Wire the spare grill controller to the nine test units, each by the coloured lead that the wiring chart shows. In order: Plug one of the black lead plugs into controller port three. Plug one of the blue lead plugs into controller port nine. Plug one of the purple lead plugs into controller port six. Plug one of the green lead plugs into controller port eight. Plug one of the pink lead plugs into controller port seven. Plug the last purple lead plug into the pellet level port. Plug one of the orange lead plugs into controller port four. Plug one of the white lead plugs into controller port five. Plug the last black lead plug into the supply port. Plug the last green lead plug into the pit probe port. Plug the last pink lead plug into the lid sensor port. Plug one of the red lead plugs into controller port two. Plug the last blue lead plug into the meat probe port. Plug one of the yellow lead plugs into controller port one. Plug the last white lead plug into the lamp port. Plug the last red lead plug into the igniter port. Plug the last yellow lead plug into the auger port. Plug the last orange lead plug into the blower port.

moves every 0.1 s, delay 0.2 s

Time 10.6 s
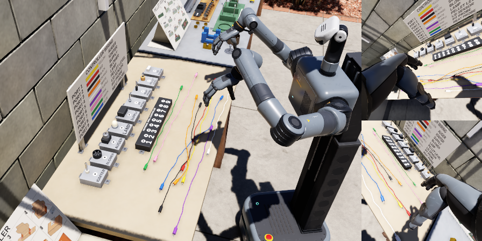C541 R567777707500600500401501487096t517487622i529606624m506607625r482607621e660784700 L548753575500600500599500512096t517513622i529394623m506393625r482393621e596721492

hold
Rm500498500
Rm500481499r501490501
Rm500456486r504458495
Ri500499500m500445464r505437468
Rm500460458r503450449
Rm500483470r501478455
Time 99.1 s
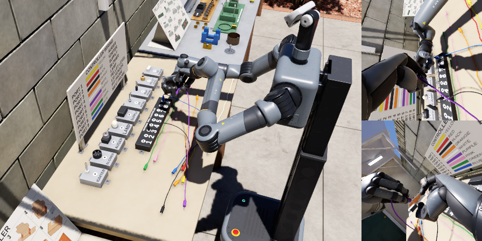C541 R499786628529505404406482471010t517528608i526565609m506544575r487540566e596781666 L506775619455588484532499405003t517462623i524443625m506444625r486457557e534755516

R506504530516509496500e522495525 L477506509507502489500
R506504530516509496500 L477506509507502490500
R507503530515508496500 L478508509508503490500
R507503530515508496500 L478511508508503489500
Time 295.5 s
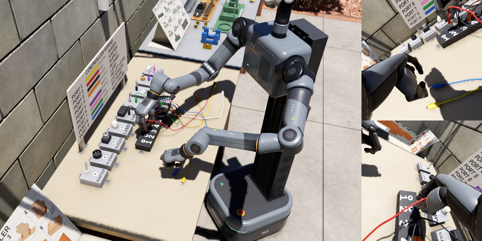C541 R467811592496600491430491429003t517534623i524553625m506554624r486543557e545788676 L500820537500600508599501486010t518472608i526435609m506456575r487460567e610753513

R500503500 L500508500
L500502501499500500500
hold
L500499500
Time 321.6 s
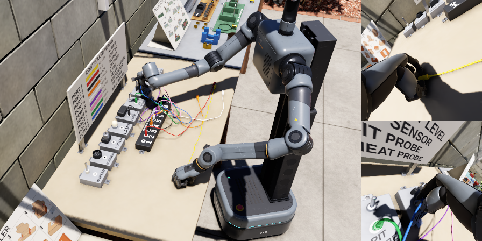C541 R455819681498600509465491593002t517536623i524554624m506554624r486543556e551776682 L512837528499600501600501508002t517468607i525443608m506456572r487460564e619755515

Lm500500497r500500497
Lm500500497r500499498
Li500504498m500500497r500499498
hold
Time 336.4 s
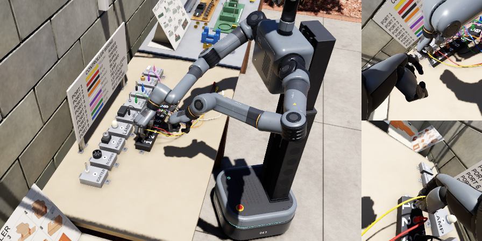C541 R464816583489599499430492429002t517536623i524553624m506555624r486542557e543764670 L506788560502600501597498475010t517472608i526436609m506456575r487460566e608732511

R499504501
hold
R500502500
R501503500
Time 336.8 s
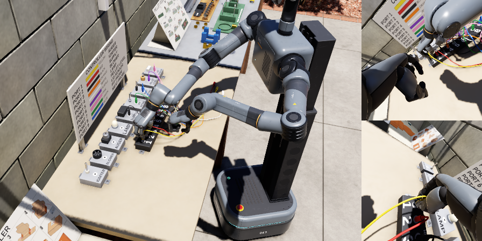C541 R463817584490599498430492429002t517536623i524553624m506555624r486542557e544764670 L506788561502600501597498475010t517472608i526436609m506456575r487460566e608732511

R501504500
R500504500
R500504501
hold
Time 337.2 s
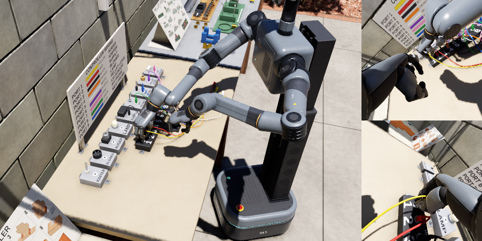C541 R464818584490599498430492429002t517536623i524553624m506555624r486542557e544764670 L506788561502600501597498475010t517472608i526436609m506456575r487460566e608732511

hold
R499506501t499519493i500496499m500484491r500501500
R499508501t499521491i500496498m500484490
R500511502i500496498
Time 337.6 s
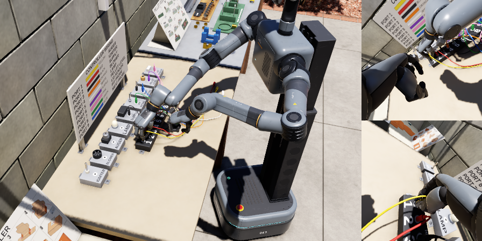C541 R464819584490599498430491429002t517536623i524553624m506555624r486542557e544764669 L506788561502600501597498475010t517472608i526436609m506456575r487460566e608732511

R500513503m500484491
R499515503
R499516503
Rt502520493i499491497m500488496 L497502499500500500500
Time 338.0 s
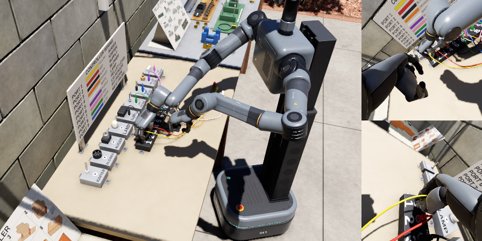C541 R464820584489599498430491429001t517537623i524553624m506556624r486543557e544765669 L506788561502600500597498475010t517472608i526436609m506456575r487460566e608732511

R499512503
L498501500
hold
R498511503t501515495i500494497m500491496
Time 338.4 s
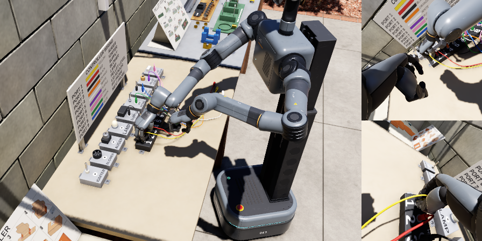C541 R464821584489599498430491429001t518537623i524552624m506556625r486543557e545765669 L506788561501600500597499475010t517472608i526436609m506456575r487460566e608732511

R499506501500500499500t500505498i500498499m500497498
R500501500500500500500t500499500i500501500m500501500
R500500500t500499500i500501500m500501500
R500499500t500498500i500502500m500501500
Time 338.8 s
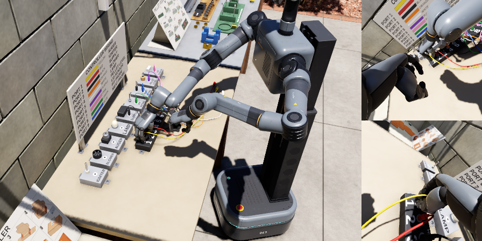C541 R464821584489599498430491429002t518537623i524553624m506557625r486543557e545765669 L506788561501600500597499475010t517472608i526436609m506456575r487460566e608732511

R500496501t500498500i500503500m500502500
R500491500t500495500i501508500m500506500r500499501
R500479500t499491500i501514500m500511499r500499505
R500468501t499493500i501511500m500508499r500499505
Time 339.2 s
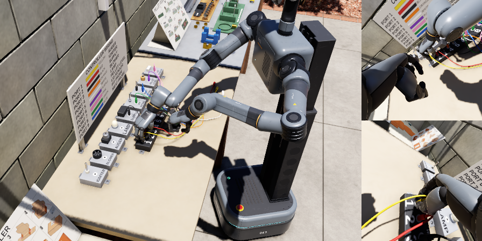C541 R464820584489599498430491429007t518534623i524556624m506559625r486543557e545766670 L506788561502600501597498475010t517472608i526436609m506456575r487460566e608732511

R501459503m500503500r500499505
R503456506i500501500r500499505e490491515
R506462517500501499500r500499504
R509472529501502498500r500499503
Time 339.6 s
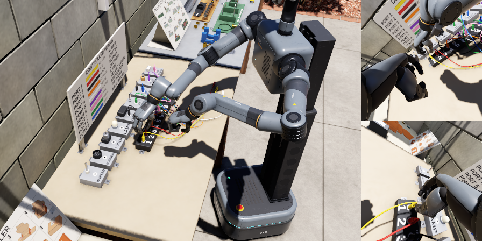C541 R464805584489599497430490429026t517526623i525568624m506568624r487541563e542764673 L506788561502600501597498475010t517472608i526436609m506456575r487460566e608732511

R511482540501502498500i500500501
R514487547501503498500
R515490551501503498500
R515491551501503498500
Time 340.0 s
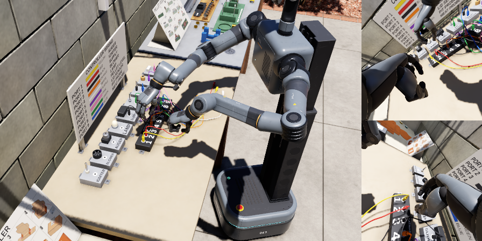C541 R468794598491600498428492431026t517526623i525568625m506568625r487540566e540764686 L506788561502600501597498475010t517472608i526436609m506456575r487460566e608732511

R516494550501503497500
R516496550501503497500e515503542
R515497550501503497500 L500500499
R515497551501503497500
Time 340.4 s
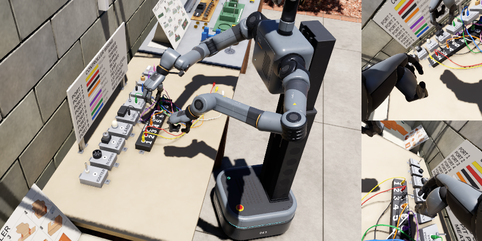C541 R474791617493600499425494434026t517525623i525568625m506568625r487540566e545769705 L506788561502600501597499475010t517472608i526436609m506456575r487460566e608732511

R516498552501503497500
R516498552501503498500 L500500501
R515498550501503498500
R513498546501502497500
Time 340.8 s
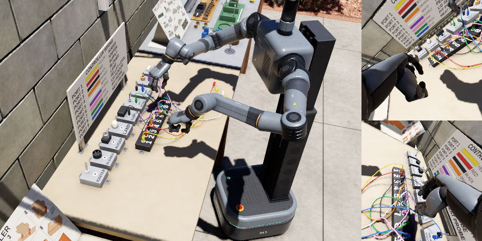C541 R482789642497600500421498438026t517525623i525568625m506568625r487540566e554769722 L506788560502600501597498475010t517472608i526436609m506456575r487460566e608732511

R510499535501502498500
R506500522
R503500510
R500500502500500499500 L501500499
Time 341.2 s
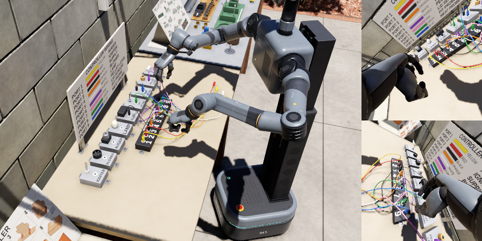C541 R487788659499600501419500441026t517525623i525568625m506567625r487540566e564768736 L506788561502600500597498475010t517472608i526436609m506456575r487460566e608732511

hold
R500500500
R501500501 L499500500
Rt500496501i501505501m500496498
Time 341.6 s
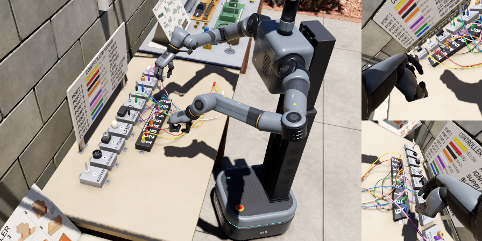C541 R487788660500600501419501441026t517525623i525568625m506568625r487540566e565767737 L506788560502600501597498475010t517472608i526436609m506456575r487460566e608732511

Rt500485502i502517502m500484486
Rt500472501i503529500m500479470
Rt500468498i503530497m500483460
Rt500476497i502520497m500493467
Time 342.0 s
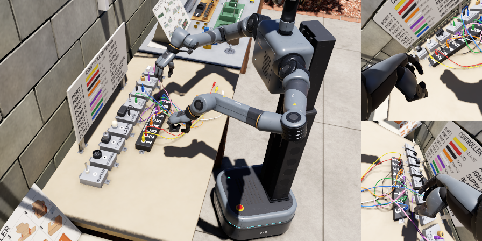C541 R487788661500600501419501441031t517520624i526575626m506561620r487540566e566767737 L506788560502600500597498475010t517472608i526436609m506456575r487460566e608732511

Rm500498484
Rm500499494
Rm500500497
hold
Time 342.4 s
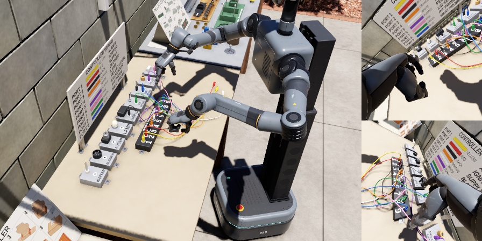C541 R487788661500600501419501441070t517488622i529606624m506543577r487540566e566767737 L506788560502600500597498475010t517472608i526436609m506456575r487460566e608732511

R500500500
hold
Lt500503504i500495505m500500504
Lt499513512i501483514m500496522
Lt499527516i503468515m500474542
Lt500533510i503469508m500451542
Lt501527502i502478500m500443525
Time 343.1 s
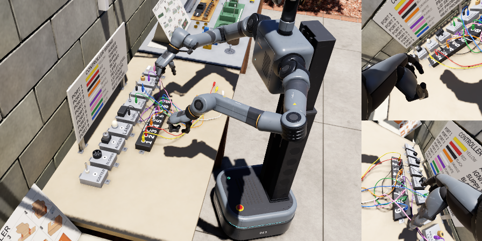C541 R487788661500600501419501441071t517487622i529606624m506544575r487540566e566767737 L506788560502600500597498475017t517476613i526428617m506457583r487460566e608732511

Lm500464507
Lm500482500
Li500498499
hold
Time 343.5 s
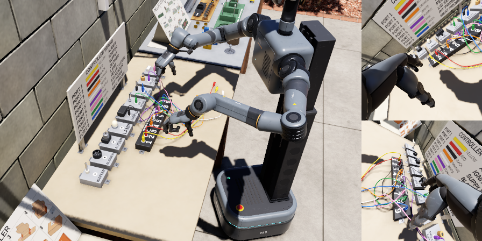C541 R487788661500600501419501441071t517487622i529606624m506544575r487540566e566767737 L506788560502600500597498475096t517511623i529396624m506399625r487460566e608732511

hold
hold
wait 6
B500500504
B500500513
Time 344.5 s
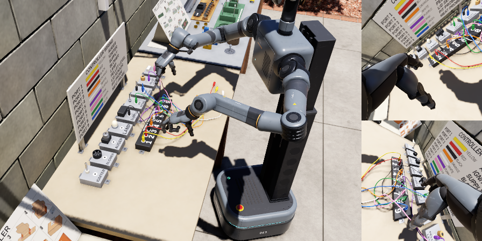C541 R487788661500600501419501441071t517487622i529606624m506544575r487540566e566767737 L506788560502600500597498475096t517512622i529398625m506393625r487460566e608732511

B500500524
L501500499 B500500535
R500500498 B500500544
R500500498 L501500498 B500500552
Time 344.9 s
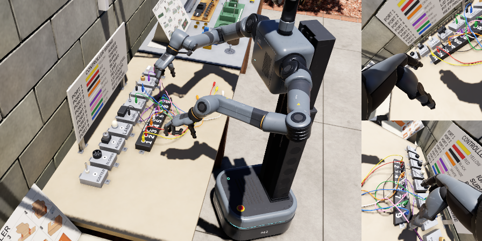C541 R486788654500600501422501437071t517487622i529605624m506544575r487540566e562767735 L509788555502600500598498479096t517512622i529398625m506393625r487460566e612732510

L501500499 B500500559
R501500499 B500500566
L501500500 B500500572
B500500576
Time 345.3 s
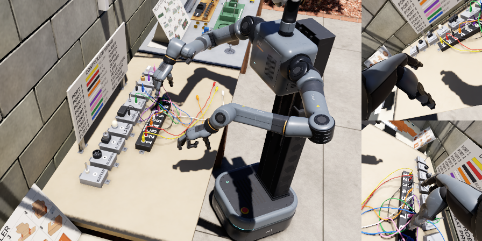C541 R486788630500600501433501426071t517487622i529605624m506544575r487540566e549767723 L525788536502600501600498495096t517512622i529398625m506393625r487460566e632732508

B500500579
L501499500 B500500581
R500499500 B500500581
B500500580
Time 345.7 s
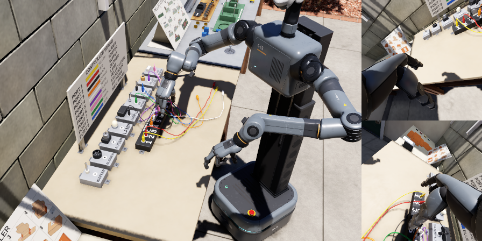C541 R492788596500600501452501412071t517487622i529605624m506544575r487540566e532767702 L552788514501600501598498518096t517512622i529398625m506393625r487460566e662732511

L500500500 B500500577
B500500574
B500500568
R500500501 B500500561
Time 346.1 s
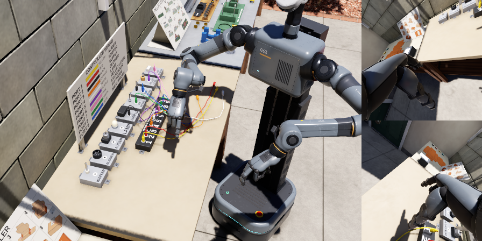C541 R507788564499600501474501403071t517487622i529605624m506544575r487540566e520767676 L584788498501600502591498541096t517512622i529398625m506393625r487460566e692732522

B500500554
L499499501 B500500546
R499500501 B500500536
R499500501 L499500501 B500500526
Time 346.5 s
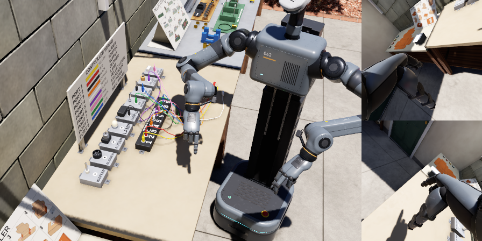C541 R523788542499600501492501400071t517487622i529605624m506544575r487540566e515767654 L611788491501600502582499557096t517512622i529398625m506393625r487460566e713732535

L498500501 B500500516
R498500502 B501500507
B506500500
L499500500 B515500499
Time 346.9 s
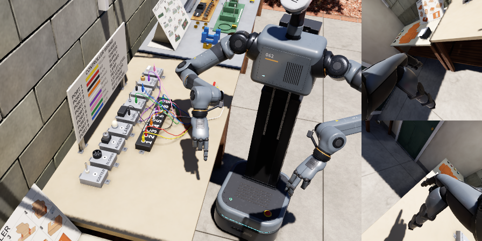C541 R530788535499600501499501400071t517487622i529605624m506544575r487540566e514767644 L621788491500600502578499562096t517512622i529398625m506393625r487460566e722732543

B526500499
B537500500
B546500500
B553500501
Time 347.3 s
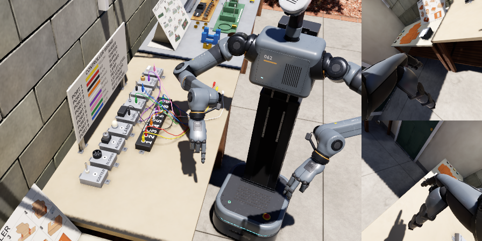C541 R527788531499600500499500400071t517487622i529605624m506544575r487540566e512767639 L618787486500600501578499562096t517512622i529398625m506393625r487460566e719732537

B558500501
B562500501
B564500500
B564500500
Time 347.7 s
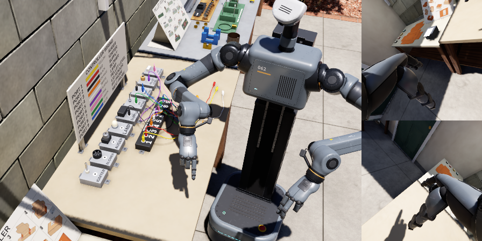C541 R515788507499600501499501400071t517487622i529605624m506544575r487540566e502767619 L607788462501600502578499562096t517512622i529398625m506393625r487460566e709732517

B562500500
B558500500
R501499501 B553500500
B546500500
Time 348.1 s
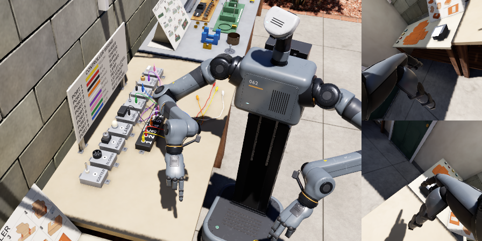C541 R503789482499600501499501400071t517487622i529605624m506544575r487540566e490767594 L594788437501600502578498562096t517512622i529398625m506393625r487460566e697732492

B537500500
B527500500
B517500500
L502498503499500500500
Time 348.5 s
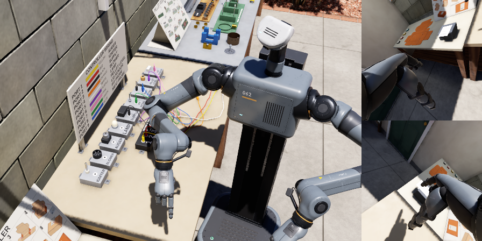C541 R495789464499600501499501400071t517487622i529605624m506544575r487540566e481767575 L586789420501600502578498562096t517512622i529398625m506393625r487460566e688732474

B500500497
B499500490
B500500482
B500500475
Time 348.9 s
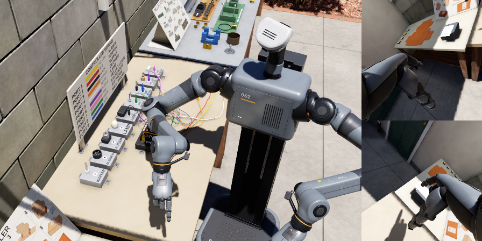C541 R494788463499600501499501400071t517487622i529605624m506544575r487540566e479767572 L585788418501600501578499562096t517512622i529398625m506393625r487460566e686732470

L497501499 B500500470
R499500501 L498500500 B500500464
R500499502 B500500458
R500499502 L500499501 B500500453
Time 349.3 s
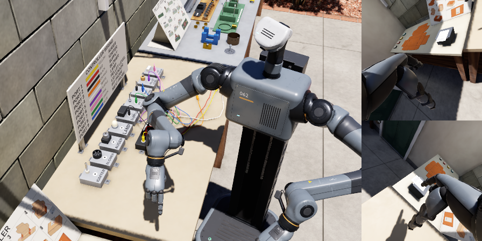C541 R486789471499600501491501400071t517487622i529605624m506544575r487540566e480767579 L573789419501600501583499556096t517512622i529398625m506393625r487460566e680732464

B500500448
L499500500 B500500443
B500500438
R500500501 B500500434
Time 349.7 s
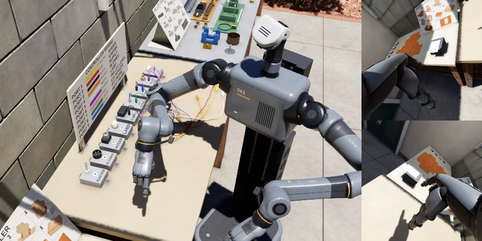C541 R473788489499600501476501403071t517487622i529605624m506544575r487540566e483767596 L551788425501600501590499543096t517512622i529398625m506393625r487460566e664733454

B500500430
B500500426
L499500501 B500500423
B500500420
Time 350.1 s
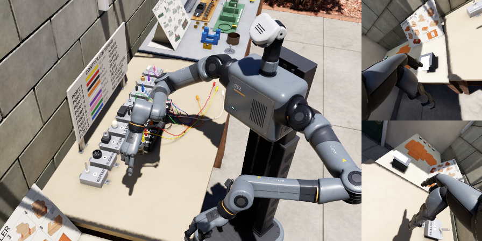C541 R460788516500600501457501410071t517487622i529605624m506544575r487540566e490767618 L524788437501600501597499524096t517513622i529398625m506393625r487460566e641733443

R500500501500501500500 B500500418
B500500416
B500500415
B500500414
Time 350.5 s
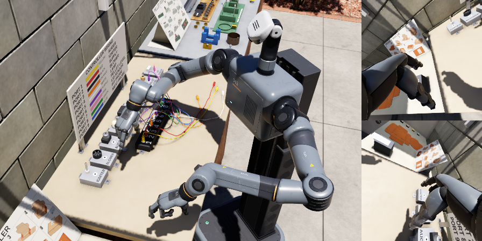C541 R451788551500600501436501423071t517487622i529605624m506544575r487540566e506767642 L494788459502600500600498500096t517512622i529398625m506393625r487460566e610733436

B500500414
B500500414
B500500415
B500500416
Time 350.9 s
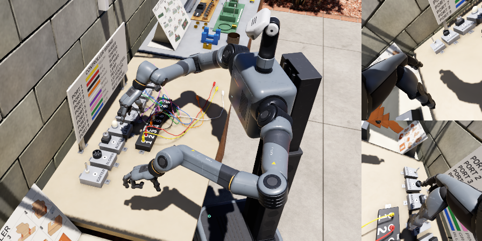C541 R452788589500600501419501442071t517487622i529605624m506544575r487540566e528767663 L470788489502600500597498474096t517512622i529398625m506393625r487460566e576733437

B500500419
B500500421
B500500424
B500500427
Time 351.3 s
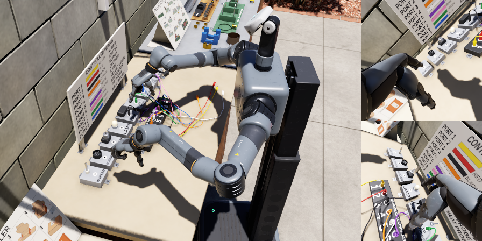C541 R462788624500600501407501464071t517487622i529605624m506544575r487540566e554767678 L454788523502600500587498451096t517512622i529398625m506393625r487460566e544733447

B500500431
B500500435
B500500440
L500500499 B500500445
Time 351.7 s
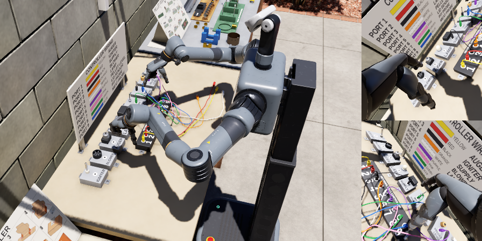C541 R477788652501600501401501485071t517487622i529605624m506544575r487540566e580767685 L448788555501600499575498433096t517512622i529398625m506393625r487460566e519733462

B500500450
R499500499 B500500455
L500499499 B500500461
B500500467
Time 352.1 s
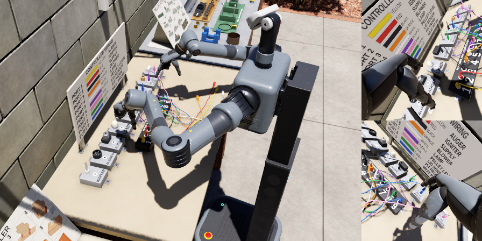C541 R493788671501600501400501501071t517487622i529605624m506544575r487540566e600767686 L448788580501600499563498422096t517512622i529398625m506393625r487460566e502733477

L500500499 B500500473
R500499499 B500500480
L500500498 B500500486
R499499499500499500500 B500500492
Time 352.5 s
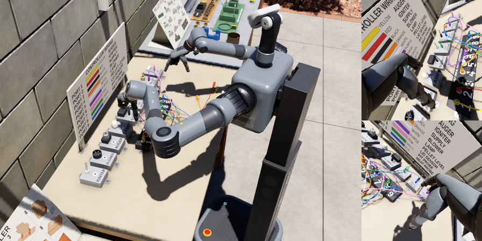C541 R503789680501600501401501511071t517487622i529605624m506544575r487540566e612767685 L450788594501600499555499417096t517512622i529398625m506393625r487460566e493733487

R499500499
hold
hold
hold
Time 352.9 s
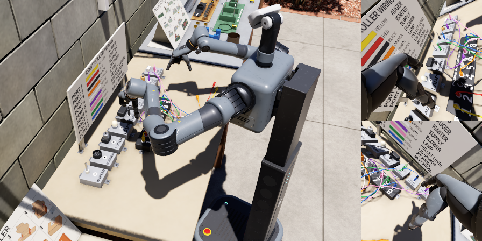C541 R505788682501600501401501512071t517487622i529605624m506544575r487540566e615767685 L451788596501600499553499415096t517512622i529398625m506393625r487460566e491732490

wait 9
L500500501
hold
hold
hold
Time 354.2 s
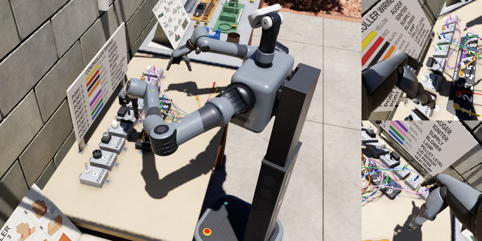C541 R505788682501600501401501512071t517487622i529605624m506544575r487540566e615767685 L451788596501600499553499415096t517512622i529398625m506393625r487460566e491732490

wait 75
R507501502500501500500t500510502i499492502 L501498501500501501500t500497501i500502500m500503500
R515502503500502500500t500516501i499486501 L502495502499502503500t500492502i499507500m500509500
R527503506500503500500t500516497i498486500 L504491504498504506500t500490502i499510500m500511500
R536504508500504500500t500512492i499490495 L505489506498506507500t500489501i499507499m500511500
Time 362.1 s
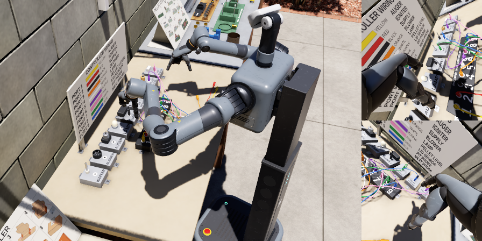C541 R506789682501600501401501513068t517489622i529603624m506544575r487540566e616767685 L451788597501600499553499415096t517512622i528399625m506394625r487460566e491733490

R542506509500504501500t500512486i499489488 L506487508498507508500t500489500i499507499m500511500
R544506509500505500500t500511488i499488486 L506487508497507509500t500491499i499509499m500512499
R544506509500505500500t500511492i499490489 L505487508497506509500t500491500i499510500m500512500
R543507509500505500500t500510497i499490495 L505487508498506509500t499490500i499512500m500512500
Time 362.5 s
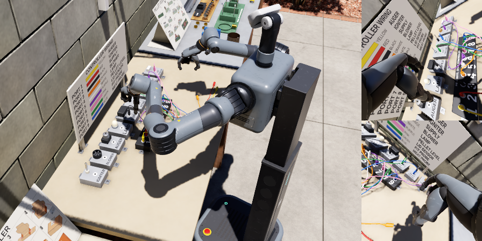C541 R520790686500600500402500518038t517510615i527584620m506544575r487540566e632766682 L452784599490599496546501411072t517498624i527411625m506408625r487460566e490732491

R542507509500505500500t500511499i499491499 L505487507497506509500t499489500i499512500m500512500
R542508509500505499500t500504500i500499500 L505488506497507509500t500491500i499512500m500512500
R541513509500505499500t501503499i500496498m500500498r500500499 L505487507497507509500t500491500i499506500m500505500
R538518508500504500500t500498500i499495500m500500501r500500501 L505488507497507508500t500491500i500504500m500505500
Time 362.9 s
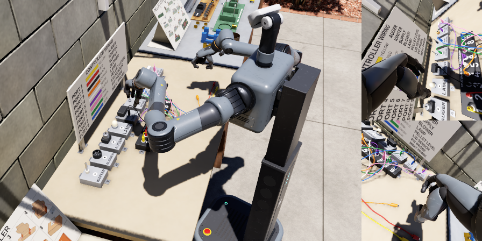C541 R539793690499600500403499525018t517523608i526570609m506544575r487540566e651764673 L454778602476597494537503407045t517486624i526425625m506424625r487460566e489731493

R534525507500504500500t501500500i499495500m500500501 L505487508498507508500t500495499i500504499m500504499
R532530507501504500500t500502500m500500501r500500501 L505487508498507509500t500499500i500501500m500502500
R531532507501504499500t500502499i500498499r500500499 L505488508497506509500t500498500i500501500m500501500
R528532506500504499500t500508498i499492497m500500497r500500497 L505488508497506509500t501489498i500505499m500504499r500500498
